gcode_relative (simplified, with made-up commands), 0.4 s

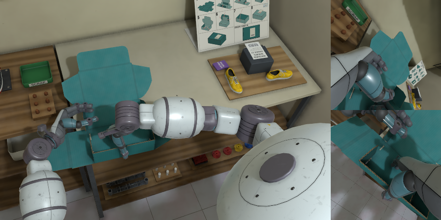R 627 142 843, -41 -5 -91, 91 10 -41, 95, tips 18 45 154, 30 159 130, 7 161 131. L 794 221 915, 5 -100 -5, -95 -6 29, 61, tips 22 -17 153, 30 -98 154, 6 -99 154. Base. Camera -12 283 1995, 54 -26 -80, -35 -94 7

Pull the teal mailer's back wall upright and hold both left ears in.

T1 G91 G1 X0.0 Y0.0 Z0.0 A0.0 B0.0 C0.0 S91.4
T2 G91 G1 X-49.3 Y9.5 Z-0.3 A-1.2 B-9.7 C-5.6 S60.1
T2 M100 (middle) 0.2 1.1 0.2
